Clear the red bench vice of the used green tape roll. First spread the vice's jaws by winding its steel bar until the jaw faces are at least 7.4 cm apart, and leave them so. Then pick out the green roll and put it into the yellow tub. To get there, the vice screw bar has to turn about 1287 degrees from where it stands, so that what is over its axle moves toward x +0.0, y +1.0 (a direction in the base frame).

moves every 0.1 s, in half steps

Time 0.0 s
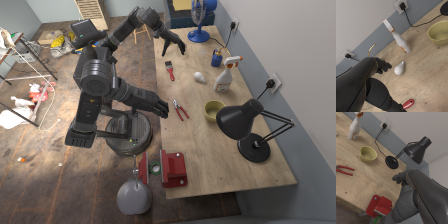C557 R485615325500600500600500510096t515488623i521606624m504606625r487607622l472604602e418629310 L509637440500600500400500490096t515512623i521394624m504394625r487393622l472396602e453616505

R496498503 L496498503
Rt507504501i500503499m500501500
Rt537527501i501509496m500509499r500504499
R498496502t558557487i503525486m500522495r499513495l497504497 L498498502
Rt549581466i505530479m500538483r497528485l494509493
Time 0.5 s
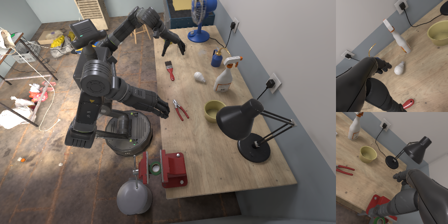C557 R485615325500600500600500510088t554513623i522616620m504617624r487612620l471605602e418629310 L509637440500600500400500490096t515512623i521394624m504394625r487393622l472396602e453616505

Rt509586454i504527478m500535479r496530480l490516486
Rt485560465l491516485
Ri501505495r498509492l495508492
Rt488508497i499500500m501500500l498502497
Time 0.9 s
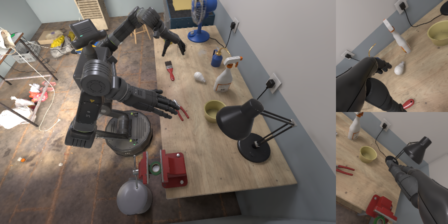C557 R485615325500600500600500510031t563599577i526639602m504652604r483642600l462620590e418629310 L509637440500600500401500490096t515512623i521394624m504394625r487393622l472396602e453616505

Rt495494506i493477517m500474518r500489509l499499501
Rt492479511i490443526m500427519r502446521l502477513
Rt483465510i494422518m501401483r506408496l510438506
Rt472457500i498440505m502426453r507417457l515425477
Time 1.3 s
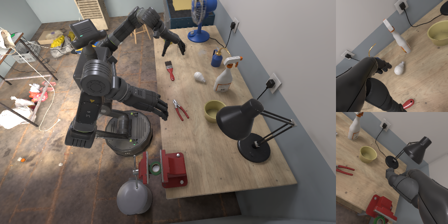C557 R485615325500600500600500510000t550581588i516584629m504575620r487584619l466588605e418629310 L509637440500600500401500490096t515512623i521394624m504394625r487393622l472396602e453616505

Rt474465494i500469497m502468458r503456448l511450456
hold
Rt492491498i500496499m500499493l503499485
Rt495497496i501496499r500500497l501500496
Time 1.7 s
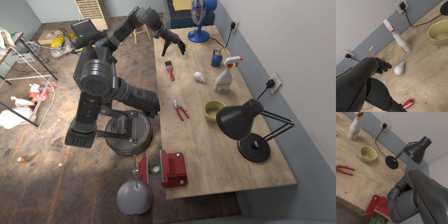C557 R485615325500600500600500510000t525546583i517551625m506544577r490540568l477538562e418629310 L509637440500600500400500490096t515512623i521394624m504394625r487393622l472396602e453616505

Rm500500497
R496494503498500498500t499499498
R497488505497500496500t499499499
R497482509497500494500i500499500
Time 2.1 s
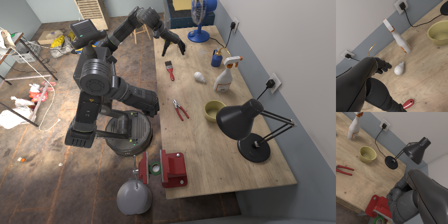C557 R485614325501600499600499510000t522544580i517549625m506544574r490540566l478538560e418628310 L509637440500600500401500490096t515512623i521394624m504394625r487393622l472396602e453616505

R500476510495500493500t499500500
R500472510493498491500e509494507
R500466512492498489500e513492508
R501460516492498487500e516490510
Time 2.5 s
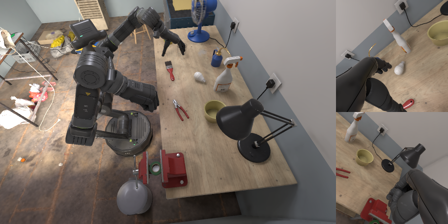C557 R485610326506600496599495511000t521544580i517548624m506544574r490540566l478538560e420627311 L509637440500600500401500490096t515512623i521394624m504394625r487393622l472396602e453617505

R499454518492498485500e512486510
R497450521489498483500e512486512
R497446523489498481500e514486514
R498442527489498480500e517484516
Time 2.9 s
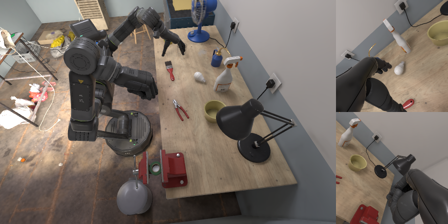C557 R486599330518598488598483513000t521544580i517548624m506544574r490540566l478538560e423623314 L509637440500600500401500490096t515512623i521394624m504394625r487393622l472396602e453616505

R496438529490496477500e519484517
R495436531490496475500e521484519
R493434532492496475500e523484521
R491432534492496475500e526484524
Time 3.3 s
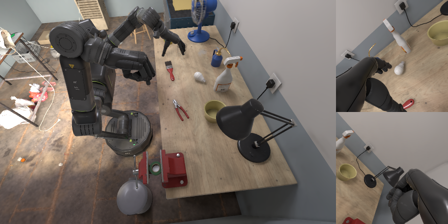C557 R487586335535592483593468517000t521544580i517548624m506544574r490540566l478538560e427619318 L509637440500600500401500490096t515512623i521394624m504394625r487393622l472396602e453616505

R491432534494494475500e528484526
R489432534496494472500e531486528
R489434532498494472500e531488528
R489438530500492474500e533490529
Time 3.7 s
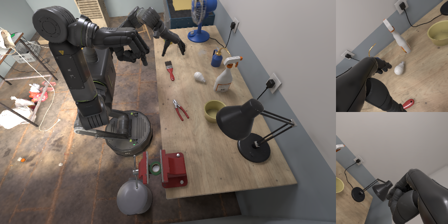C557 R486572342553583482585451522000t521544580i517548624m506544574r490540566l478538560e434616324 L509637440500600500401500490096t515512623i521394624m504394625r487393622l472396602e453617505

R488440528502492473500e535492531
R490444524504492475500e538494535
R491450518508492476500e538496535
R496458511513492478500e540500536
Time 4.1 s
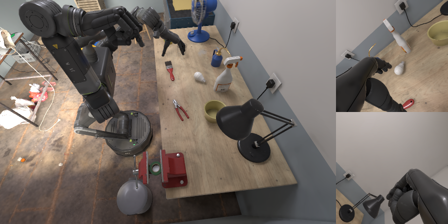C557 R485560347568573489573436525000t521544580i517548624m506544574r490540566l478538560e441614332 L509637440500600500401500490096t515512623i521394624m504394625r487393622l472396602e453616505

R499464506515492479500e540504536
R506472499518492483500e543506540
R511478492520490485500e543510540
R516488483522492488500e541510540
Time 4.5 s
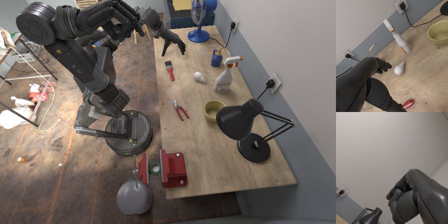C557 R487554347577564502562425520000t521544580i517548624m506544574r490540566l478538560e450615340 L509637440500600500400500490096t515512623i521394624m504394625r487393622l472396602e453616505

R516494473527494490500e536510539
R516498461529496491500e530506538
R512502447527498492500e524504535
R504506435527500492500e517498532
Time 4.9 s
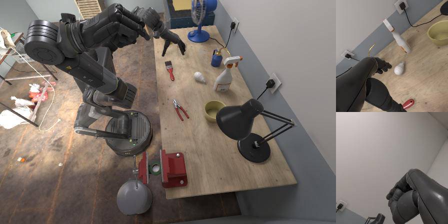C557 R491553339580557518557418507000t521544580i517548624m506544574r490540566l478538560e456617348 L509637440500600500401500490096t515512623i521394624m504394625r487393622l472396602e453616505

R496510426527502492500e508490527
R490516421523504494500e500484524
R490524423519504495500e495482519
R495530428518502497500e491478518
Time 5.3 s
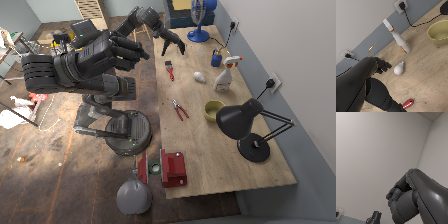C557 R490557323583549527553416491000t521544580i517548624m506544574r490540566l478538560e457614353 L509637440500600500401500490096t515512623i521394624m504394625r487393622l472396602e453616505

R501538439514498500500e488476516
R509544452511494502500e486474516
R515548467509492505500e486476516
R522550482507488507500e486478514
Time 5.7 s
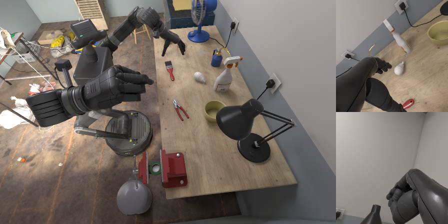C557 R493567312581547535554417485000t521544580i517548624m506544574r490540566l478538560e455609357 L509637440500600500400500490096t515512623i521394624m504394625r487393622l472396602e453616505

R528550498506486509500e486478514
R532548507504484510500e486480514
R533546519499482508500e488480514
R533544529497478507500e488482514
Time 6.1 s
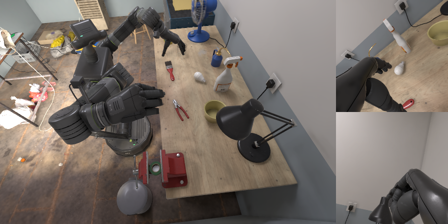C557 R500578313573550546561421490000t521544580i517548624m506544574r490540566l478538560e452605360 L509637440500600500401500490096t515512623i521394624m504394625r487393622l472396602e453616505

R532542537495478507500e488482514
R529538544495478507500e488486514
R528532548493478507500e488486512
R524526551493478505500e490486512
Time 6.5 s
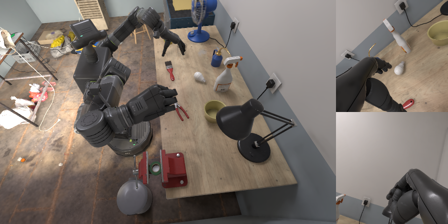C557 R507587322562555556565424503000t521544580i517548624m506544574r490540566l478538560e450602364 L509637440500600500401500490096t515512623i521394624m504394625r487393622l472396602e453617505

R520522550492478503500e489488510
R516520550492478501500e491490509
R514518548492480501500e491492509
R511514547492482501500e493492509
